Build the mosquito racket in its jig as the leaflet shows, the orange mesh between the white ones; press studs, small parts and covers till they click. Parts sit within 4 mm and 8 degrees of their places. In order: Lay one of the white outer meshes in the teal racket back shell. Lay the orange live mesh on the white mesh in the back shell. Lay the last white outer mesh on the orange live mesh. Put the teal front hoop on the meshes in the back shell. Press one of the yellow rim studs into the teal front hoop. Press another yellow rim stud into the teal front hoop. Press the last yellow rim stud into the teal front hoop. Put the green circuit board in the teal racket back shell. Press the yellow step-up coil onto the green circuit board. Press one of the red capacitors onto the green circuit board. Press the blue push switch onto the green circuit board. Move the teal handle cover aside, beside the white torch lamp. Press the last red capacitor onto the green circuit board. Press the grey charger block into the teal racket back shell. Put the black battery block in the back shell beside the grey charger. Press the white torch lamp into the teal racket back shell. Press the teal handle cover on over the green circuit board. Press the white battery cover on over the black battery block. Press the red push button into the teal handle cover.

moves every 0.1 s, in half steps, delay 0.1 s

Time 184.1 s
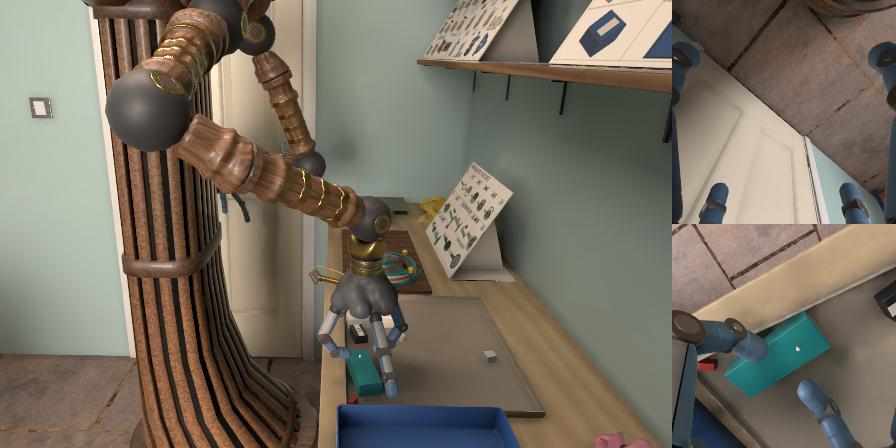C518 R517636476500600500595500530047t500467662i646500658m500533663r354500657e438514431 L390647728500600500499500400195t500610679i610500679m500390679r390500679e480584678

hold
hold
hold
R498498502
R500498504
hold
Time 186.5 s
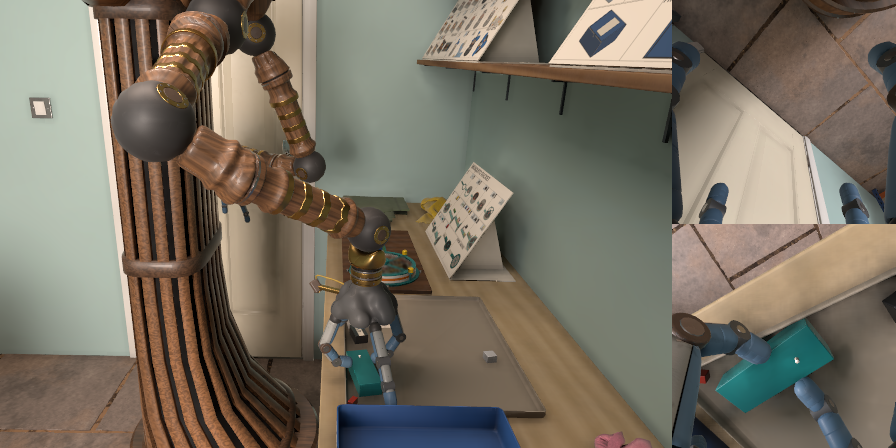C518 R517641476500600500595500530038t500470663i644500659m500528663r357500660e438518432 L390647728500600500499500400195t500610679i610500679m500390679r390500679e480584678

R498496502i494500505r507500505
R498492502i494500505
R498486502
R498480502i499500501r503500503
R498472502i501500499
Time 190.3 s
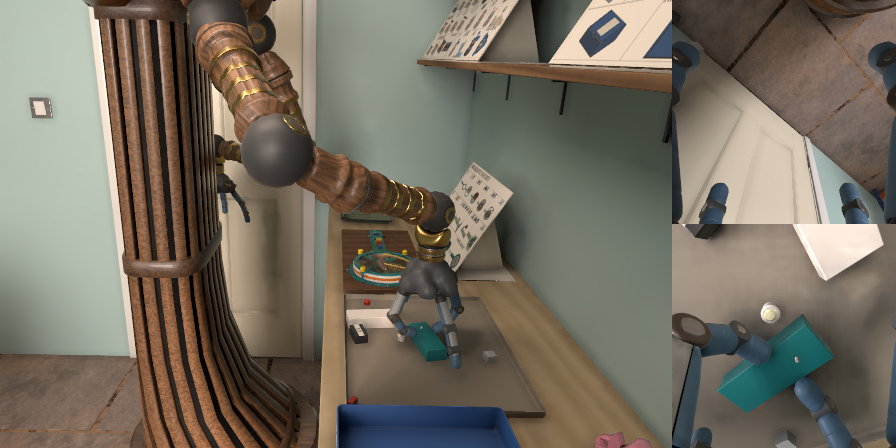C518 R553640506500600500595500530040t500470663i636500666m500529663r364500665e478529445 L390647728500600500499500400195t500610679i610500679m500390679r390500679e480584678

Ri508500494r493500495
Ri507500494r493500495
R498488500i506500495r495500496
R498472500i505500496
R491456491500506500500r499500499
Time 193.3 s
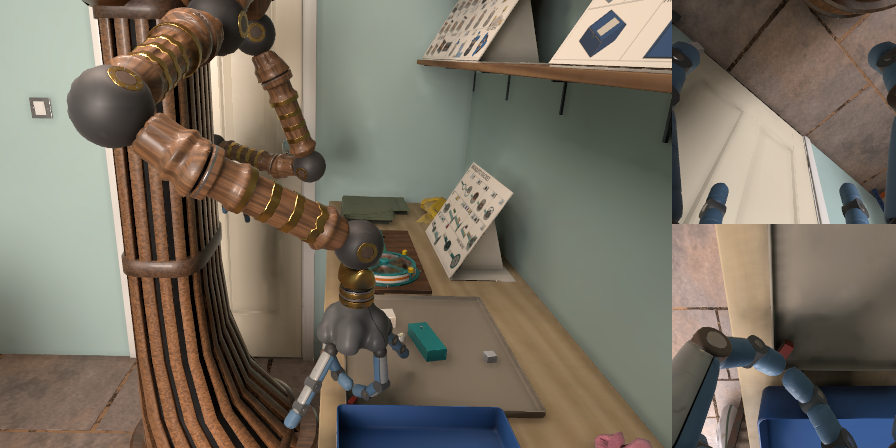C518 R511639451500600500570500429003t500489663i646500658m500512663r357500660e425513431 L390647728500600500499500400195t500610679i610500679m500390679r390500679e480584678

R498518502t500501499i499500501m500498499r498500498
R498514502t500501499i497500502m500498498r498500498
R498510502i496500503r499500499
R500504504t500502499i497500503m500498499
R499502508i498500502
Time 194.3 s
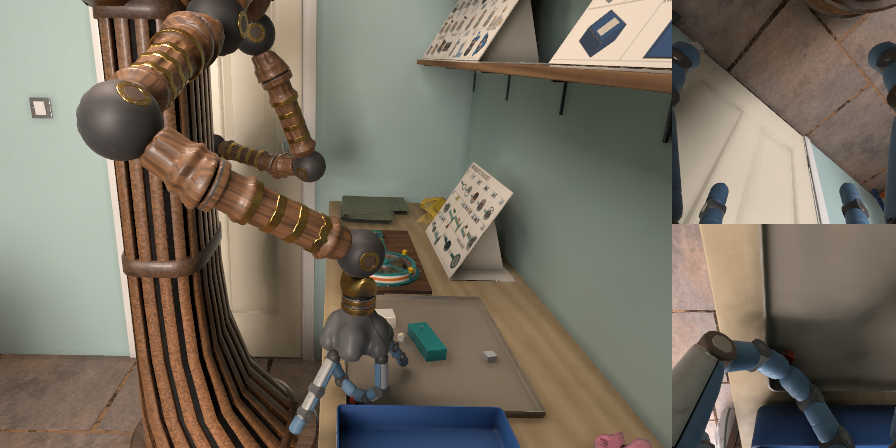C518 R513644455500600500570500429000t500492663i641500662m500508663r360500663e427518433 L390647728500600500499500400195t500610679i610500679m500390679r390500679e480584678

R509504531
R509504531e518506500
R509502531e518506500
R509502531
R509502531
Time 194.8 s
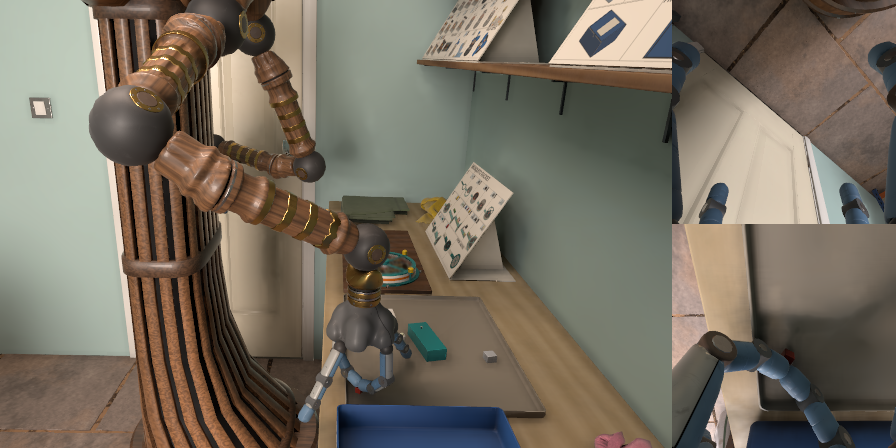C518 R515644462500600500570500429000t500493663i641500662m500508663r362500664e431520433 L390647728500600500499500400195t500610679i610500679m500390679r390500679e480584678

R507504531
R509504531
R507500527
R502496514
R498484504t500499500m500499500r497500497
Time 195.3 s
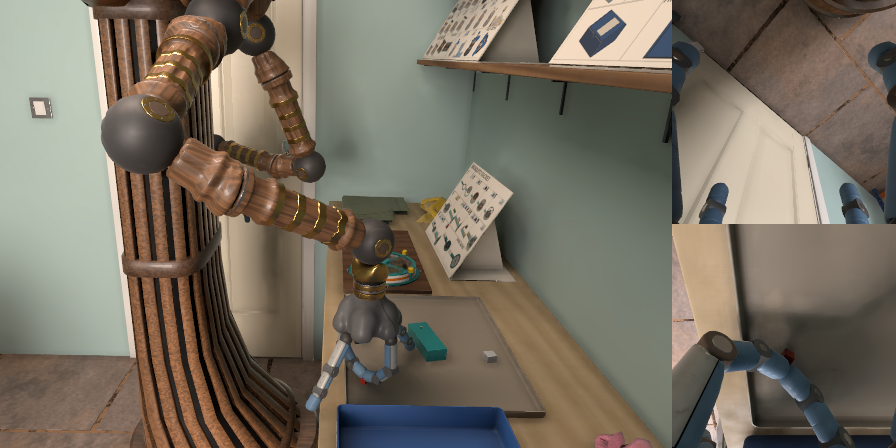C518 R518644469500600500570500429000t500492663i641500662m500508663r362500664e434523434 L390647728500600500499500400195t500610679i610500679m500390679r390500679e480584678

R498468502t500494500i502500498m500505500
R498456502500494500500t500488500i504500496m500511500r493500494
R498450502500484500500t500487500i505500496m500513500r491500492
R498458502500470500500m500510500r490500491e514452483
R498476502500454500500r495500496e526452485
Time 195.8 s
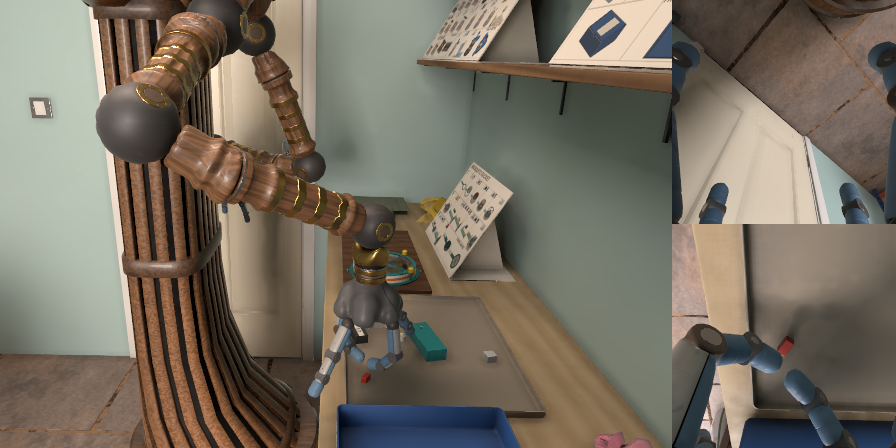C518 R518635469500600500574500433016t500482663i644500659m500517663r360500663e433517432 L390647728500600500499500400195t500610679i610500679m500390679r390500679e480584678

R500488502500444500500
R500490502500442500500r495500496
R498490502500442500500r498500498
R498490502500442500500
R498488500500442500500r499500499e533458494
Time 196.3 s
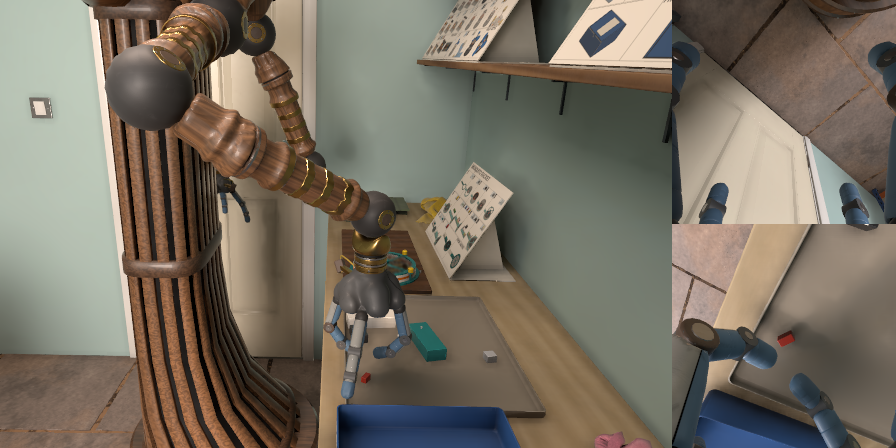C518 R518631470500600500598500478025t500478663i646500657m500522663r354500658e440505428 L390647728500600500499500400195t500610679i610500679m500390679r390500679e480584678

R498488502500444502500e535456494
R498492502500444502500r497500497e533460496
R498498502502442500500e530464497
R498502500502442500500
R500504502500442500500r497500497
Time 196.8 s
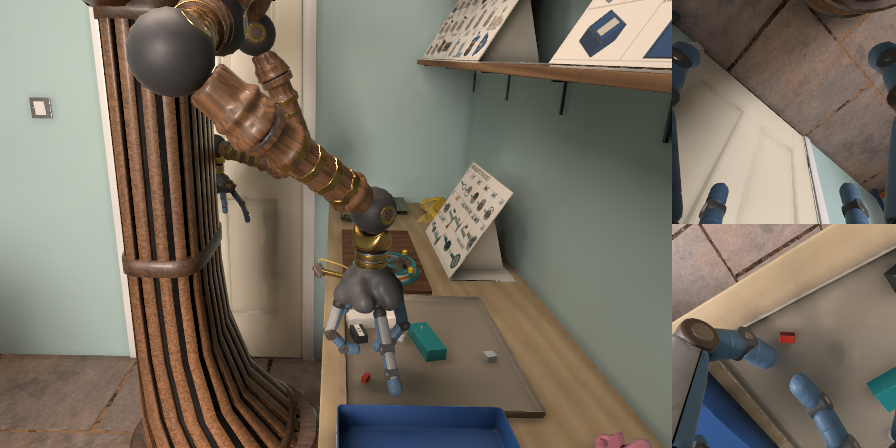C518 R518630469500600500594500533025t500478663i646500657m500522663r356500659e448494427 L390647728500600500499500400195t500610679i610500679m500390679r390500679e480584678

R500504502500442500500
R498506502500444500500e508500501
R498510500500448500500e500516502
R496520502500454500500e492526501
R498528502500468500500e488540503
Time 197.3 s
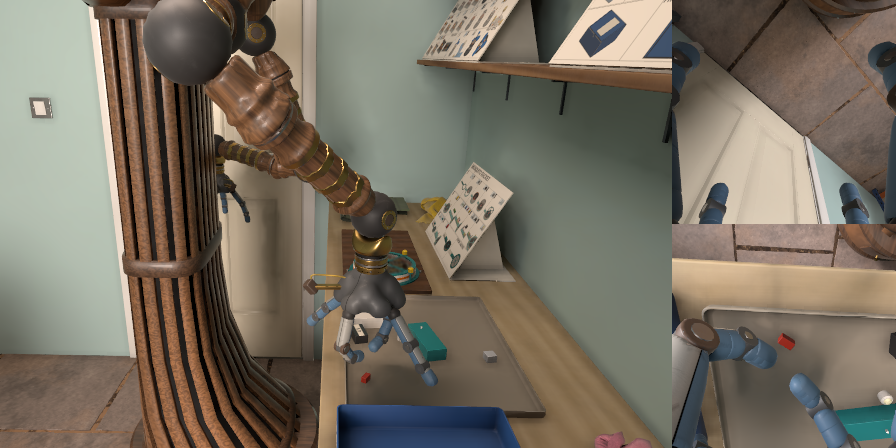C518 R518632469500600500563500577025t500478663i646500657m500522663r357500660e453492427 L390647728500600500499500400195t500610679i610500679m500390679r390500679e480584678

R498534502500486500500
R500528502
hold
R498500502
hold
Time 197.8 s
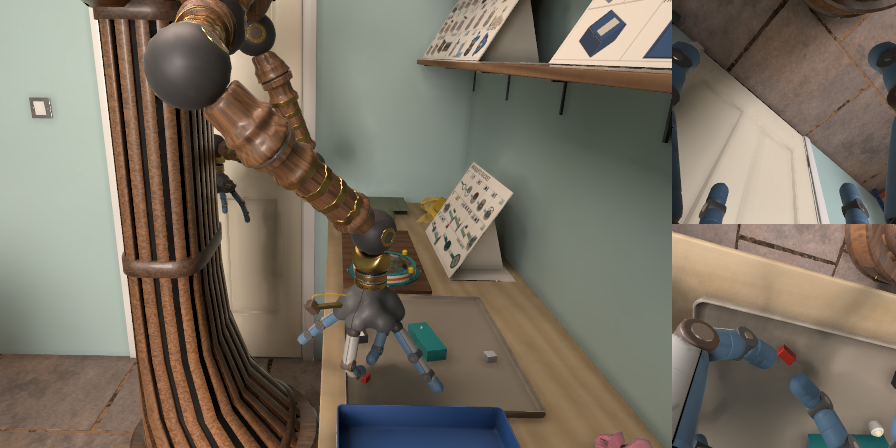C518 R518639469499600501551500586025t500478663i646500657m500522663r357500660e452499428 L390647728500600500499500400195t500610679i610500679m500390679r390500679e480584678

hold
R500512504498506498500
R501524508498512498500
R501524508500510500500
R500516504
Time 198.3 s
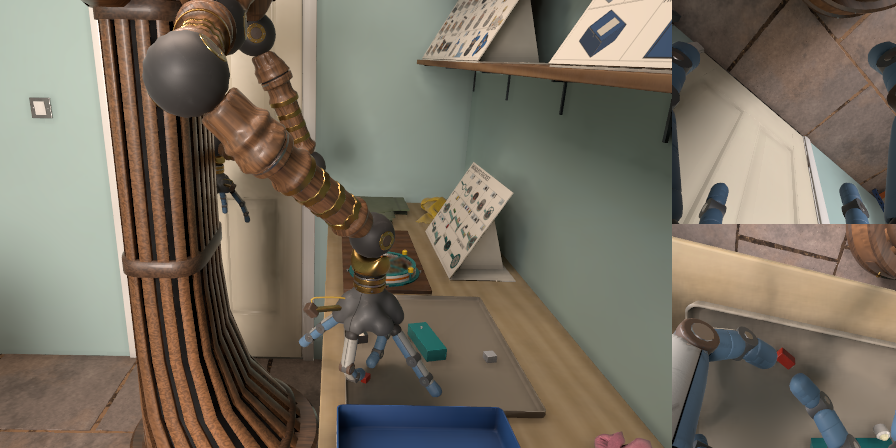C518 R518642470500600500555500584025t500478663i646500657m500522663r357500660e451503429 L390647728500600500499500400195t500610679i610500679m500390679r390500679e480584678

R498508502
hold
R498498502
Rt500503500m500497500r497500498
Rt500505500m500495500
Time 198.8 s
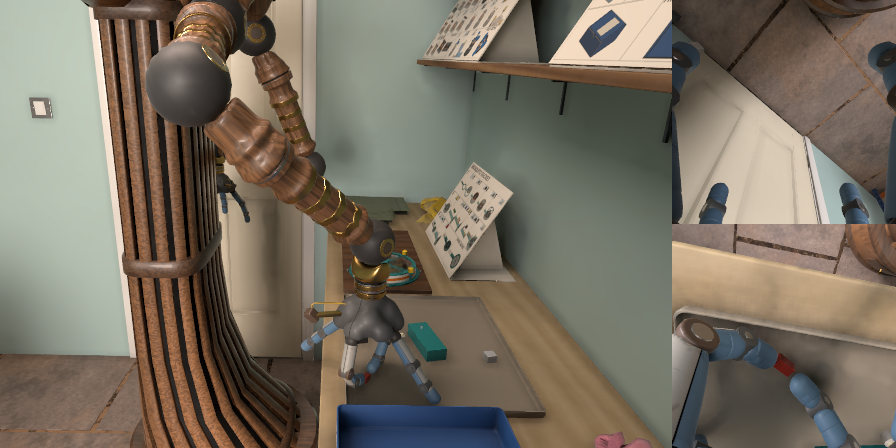C518 R518645470500600500556500583025t500478663i646500657m500522663r356500660e452505429 L390647728500600500499500400195t500610679i610500679m500390679r390500679e480584678

Rt500505500m500495500
Rt500505500m500495500
Rt500505500m500495500
Rt500501499m500499499
Rt500502497i496500503m500496496r503500503
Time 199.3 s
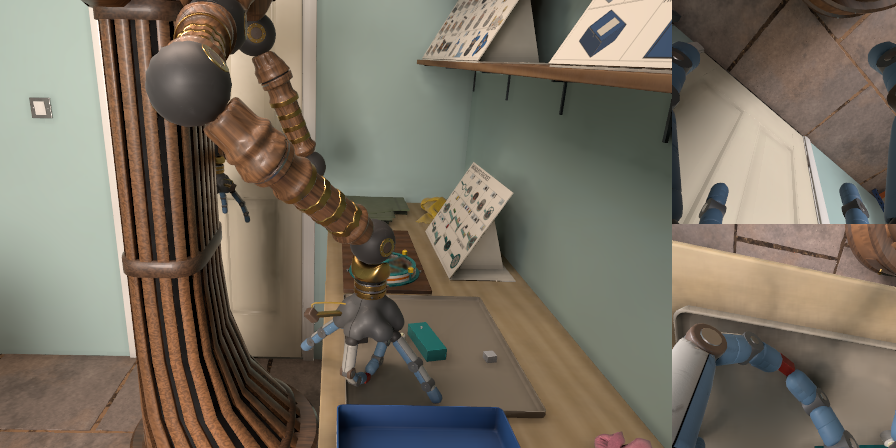C518 R518644470500600500556500583014t500484664i646500657m500517664r354500657e452505429 L390647728500600500499500400195t500610679i610500679m500390679r390500679e480584678

Ri493500506m500495496r507500506
Rt500503498i492500506r508500506
Ri492500506r508500506
Ri492500506r508500506
R498496500i492500505r507500505
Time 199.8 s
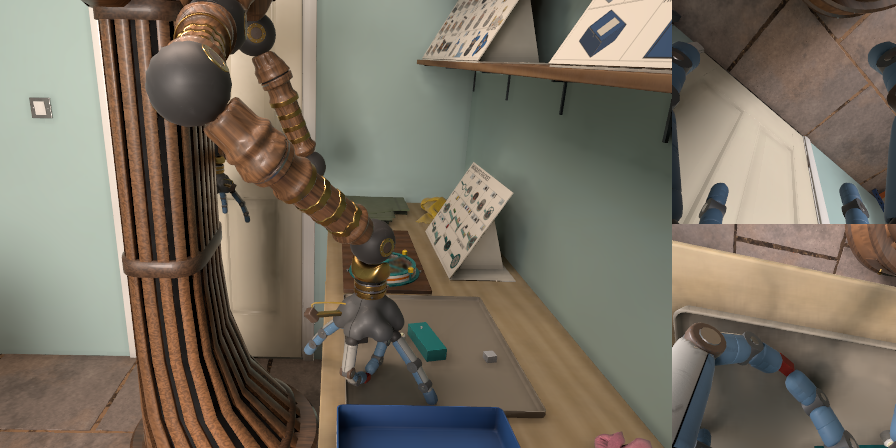C518 R518644470500600500556500583013t500484663i637500665m500517663r363500664e452505429 L390647728500600500499500400195t500610679i610500679m500390679r390500679e480584678

R498492500i492500505r508500505
R500484502i494500504r507500504
R500480502
R498474502
R498470504
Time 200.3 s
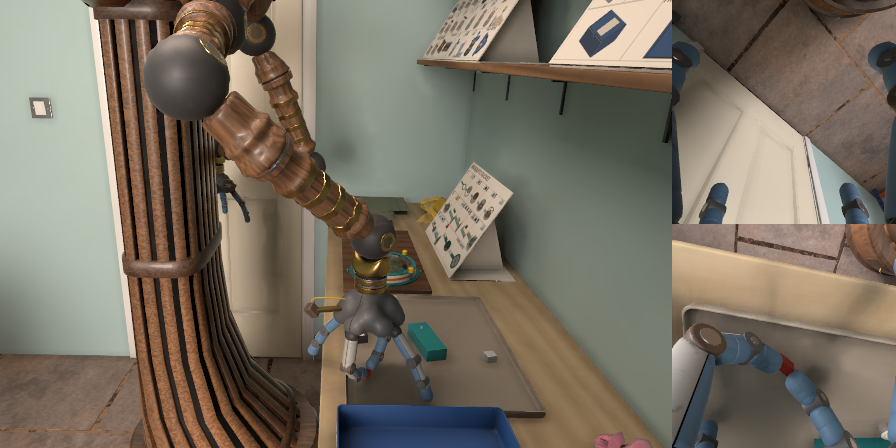C518 R518641470500600500556500583013t500484663i628500671m500517663r373500671e451503429 L390647728500600500499500400195t500610679i610500679m500390679r390500679e480584678

R500480504
hold
R498498502
hold
R498494504
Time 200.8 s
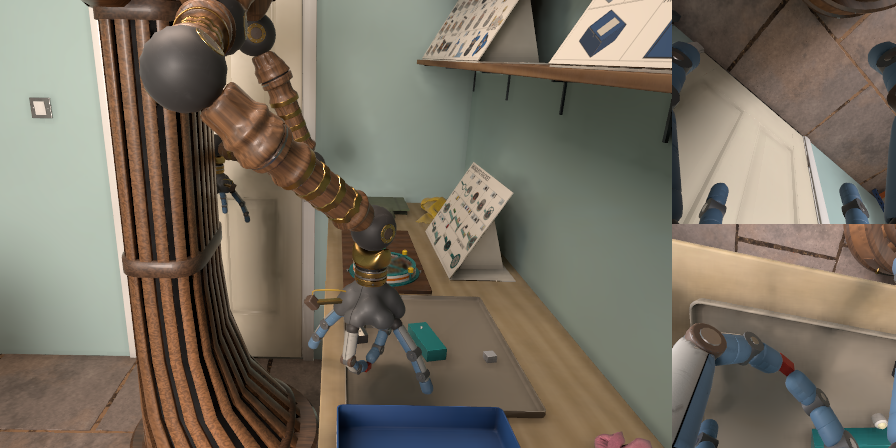C518 R518638470500600500556500583013t500484663i627500671m500517663r373500671e451500428 L390647728500600500499500400195t500610679i610500679m500390679r390500679e480584678

R499472510t500502499i501500499m500496498r499500499
R500448520500502500500i503500498m500497498r496500498
R504450553500510500500i505500497r494500497
R508468585500514500500i506500496r494500496
R511486602500516500500t500501499i506500496m500498499r495500497e543538513
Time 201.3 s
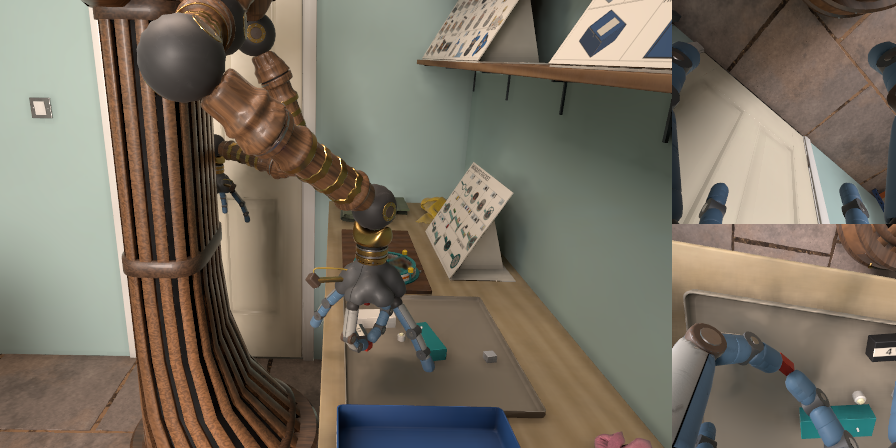C518 R519629478500600500560500580013t500484663i631500669m500517663r368500668e451497428 L390647728500600500499500400195t500610679i610500679m500390679r390500679e480584678

R514496606498516500500i505500496r495500497
R512500606500518500500i505500497r496500497
R510500608500518500500i504500497r498500498
R508498606500516500500r497500498
R508498608500516500500i501500499r497500498
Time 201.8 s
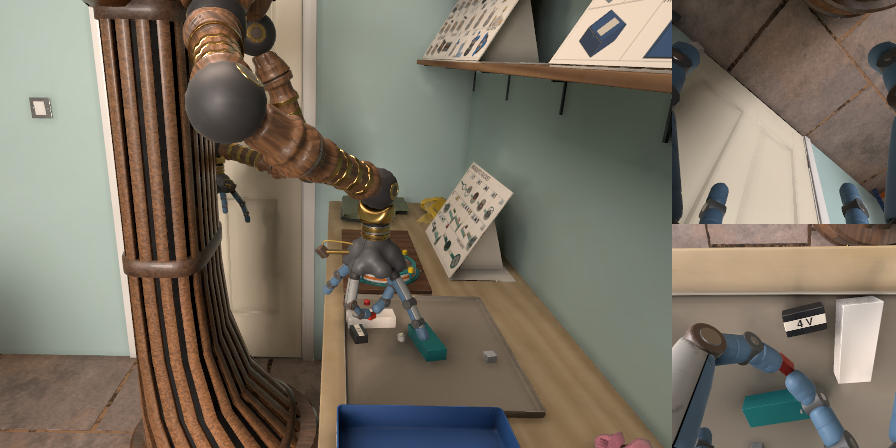C518 R523628507500600500572500569013t500484663i638500664m500517663r363500665e463511433 L390647728500600500499500400195t500610679i610500679m500390679r390500679e480584678

R510498606500516498500
R512500606500516498500i501500499r499500499
R512500606500516500500i501500499e566562556
R510498606498516500500
R510498606498516498500
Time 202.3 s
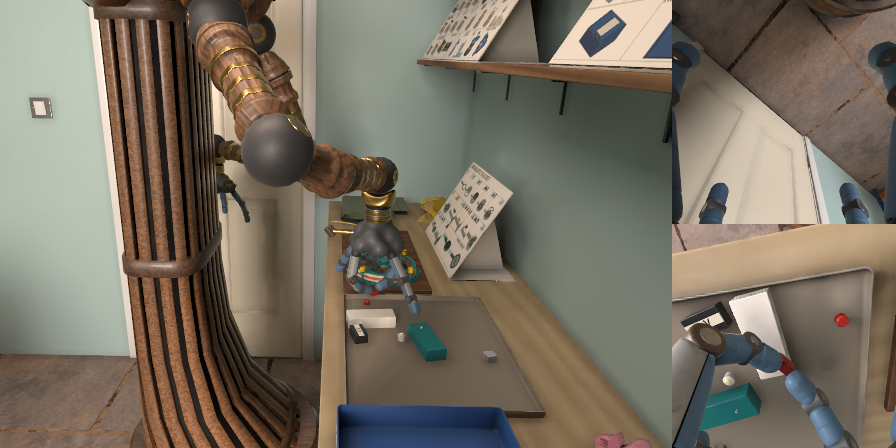C518 R526628536500600499583500556013t500484663i639500663m500517663r360500662e479529445 L390647728500600500499500400195t500610679i610500679m500390679r390500679e480584678

R510500606500516498500
R510500606500516498500
R510500604500516498500
R510498604500516498500e551550586
R510498604500516498500e548546590
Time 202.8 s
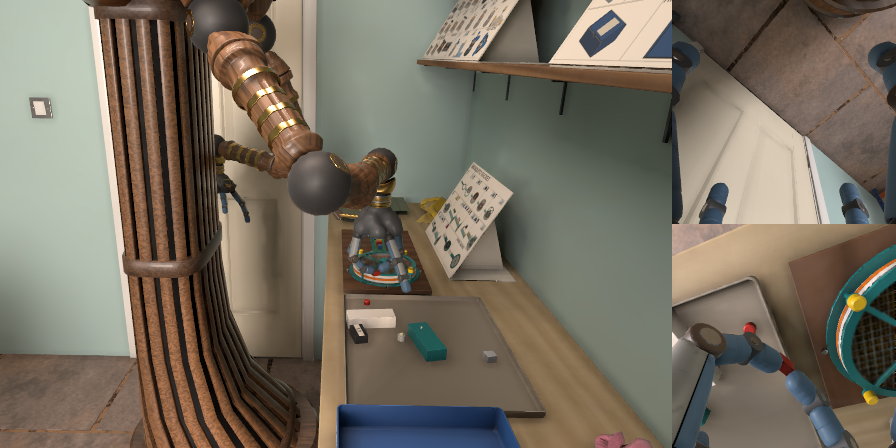C518 R530628565500600498591500542013t500484663i640500662m500517663r359500662e494546466 L390647728500600500499500400195t500610679i610500679m500390679r390500679e480584678

R510500606500516498500e542546593
R510500604500516498500e538542595
R508498604500516498500e533536596
R508498604502516498500e531530598
R510498604502518498500e529524598
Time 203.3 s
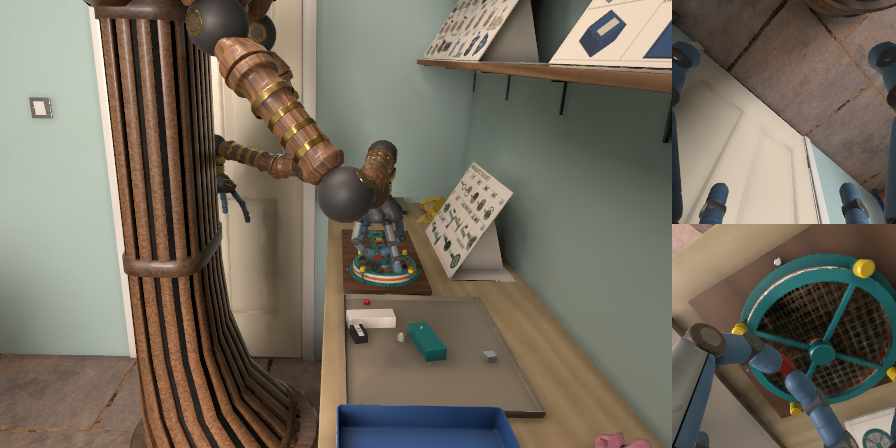C518 R533628594500600497596501527013t500484663i640500662m500517663r359500662e506558492 L390647729500600500499500400195t500610679i610500679m500390679r390500679e480584678

R513498602500518498500e529518600
R512498604502516498500e527512600
R510500604502516496500e525506599
R511498602502516496500e523498599
R513500600502516496500e521492597
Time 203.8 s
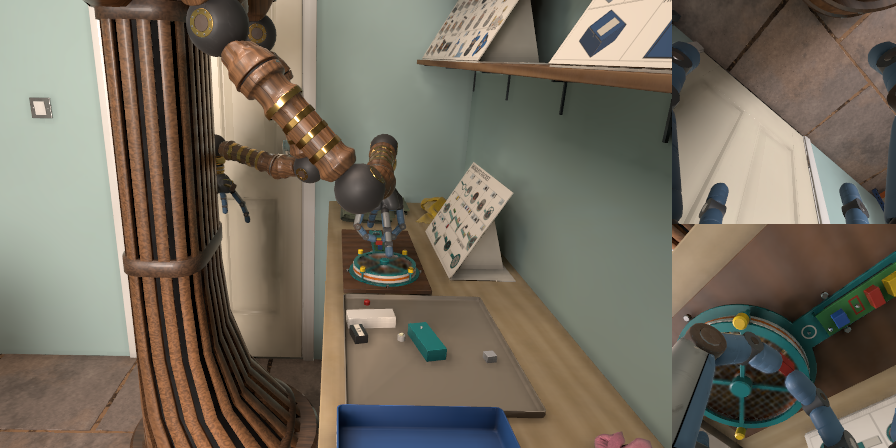C518 R536629623499600497599501510013t500484663i640500662m500517663r359500662e514563520 L390647729500600500499500400195t500610679i610500679m500390679r390500679e480584678

R511510594502516496500e516490590
R511520582502514498500e509492580
R508528549e501500548
R504530517504502496500e494506515
R502518500504502496500
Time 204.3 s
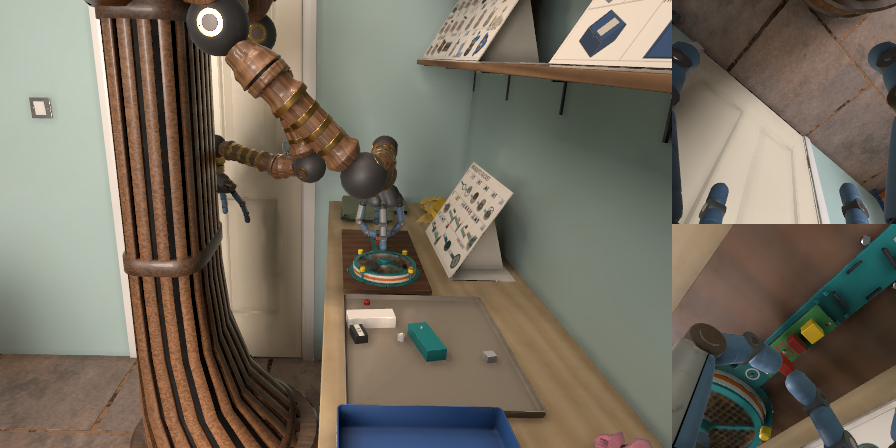C518 R538634643499600496600501499013t500484663i640500662m500517663r359500662e517561544 L390648729500600500499500400195t500610679i610500679m500390679r390500679e480584678

hold
hold
hold
hold
hold
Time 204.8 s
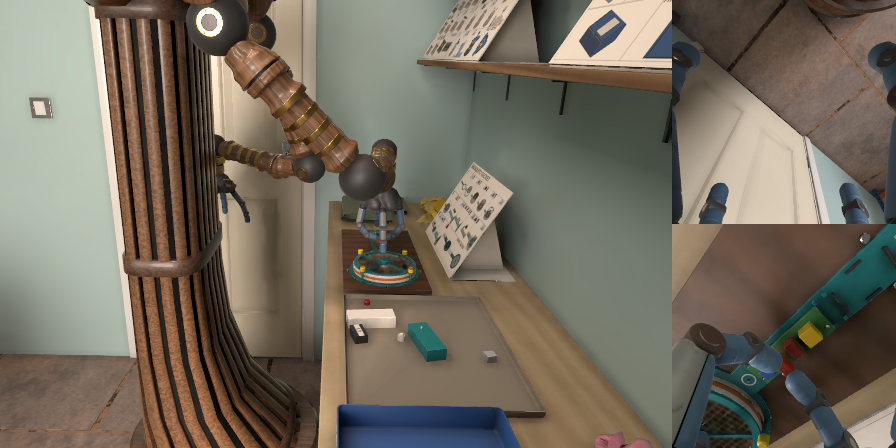C518 R538636643500600497600500498013t500484663i640500662m500517663r359500662e516562543 L390647729500600500499500400195t500610679i610500679m500390679r390500679e480584678

hold
R498500496
hold
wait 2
R496502498
R496506496
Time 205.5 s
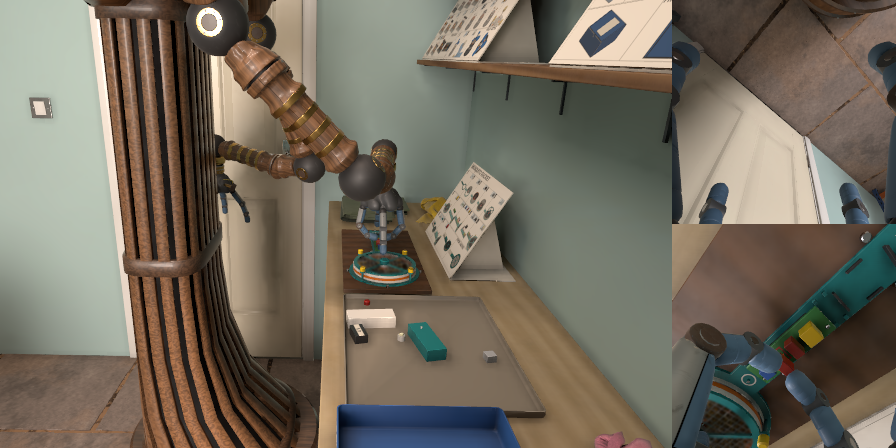C518 R539636643500600498600500498013t500484663i640500662m500517663r359500662e516562543 L390647729500600500499500400195t500610679i610500679m500390679r390500679e480584678

R496506496
R498506498
R498506498
R498506498
R498506498
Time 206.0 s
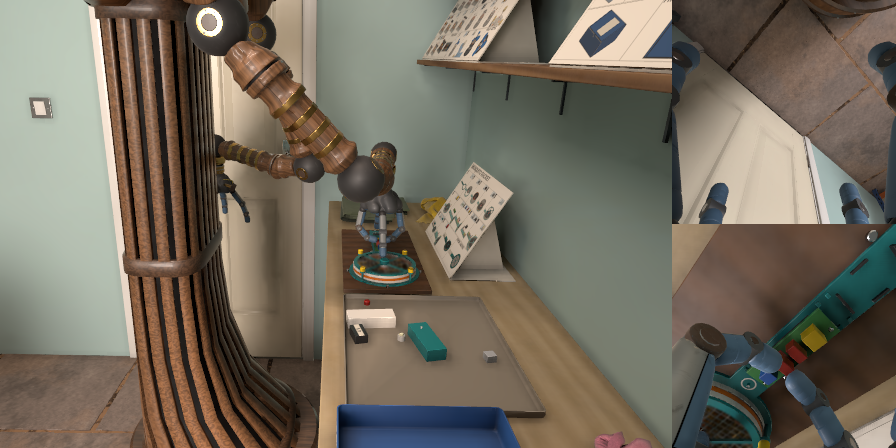C518 R538638643500600497600500498013t500484663i640500662m500517663r359500662e515563543 L390647729500600500499500400195t500610679i610500679m500390679r390500679e480584678

R498506498
R498504498
hold
hold
Rm500499499
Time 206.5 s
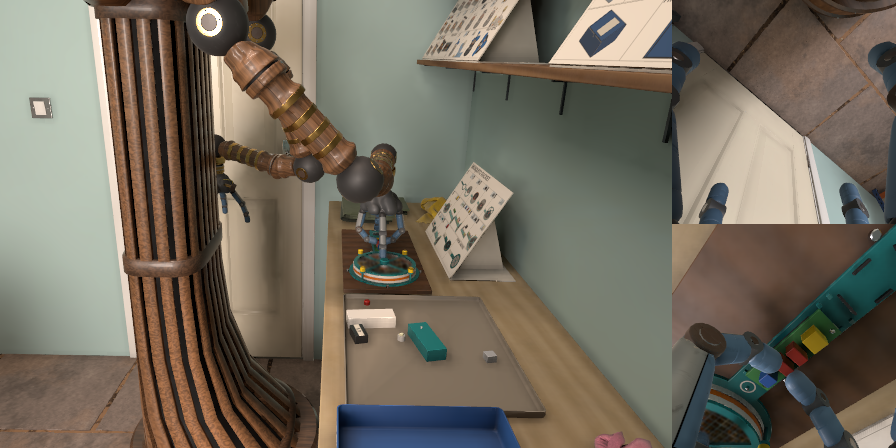C518 R538639643500600498600500498013t500484663i640500662m500517663r359500662e515563543 L390647729500600500499500400195t500610679i610500679m500390679r390500679e480584678

Rt500500501m500499500
Rt500499500m500501500
Rt500498500m500502500
Rt500497500m500503500
Rt500496500m500504500
Rm500504501
Ri502500498r498500498
